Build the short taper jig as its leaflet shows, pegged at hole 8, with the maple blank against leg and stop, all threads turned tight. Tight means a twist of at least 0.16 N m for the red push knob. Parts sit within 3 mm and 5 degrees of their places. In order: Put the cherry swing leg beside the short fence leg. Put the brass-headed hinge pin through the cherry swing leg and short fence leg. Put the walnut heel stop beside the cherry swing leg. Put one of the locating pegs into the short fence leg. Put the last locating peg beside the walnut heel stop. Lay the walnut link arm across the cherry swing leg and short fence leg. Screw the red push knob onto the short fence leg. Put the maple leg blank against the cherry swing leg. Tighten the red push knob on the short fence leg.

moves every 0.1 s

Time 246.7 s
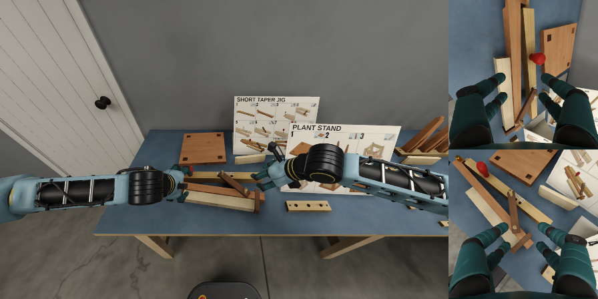C545 R532608326464582545578500563045t519470631i519531631m481530631r481470631e618560263 L462617326510582557514442581054t518535631i519465631m481465631r481535631e384560276 E500545

hold
hold
hold
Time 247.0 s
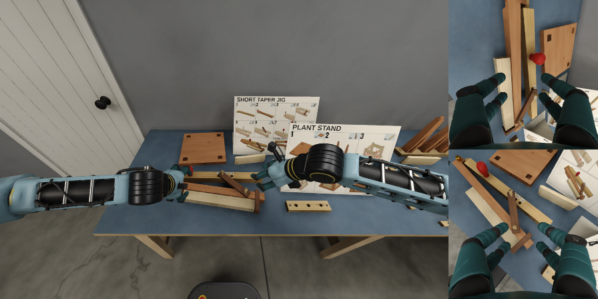C545 R532608326464582545578500563045t519470631i519531631m481530631r481470631e618560263 L462617326510582557514442581054t518535631i519465631m481465631r481535631e384560275 E500545

done
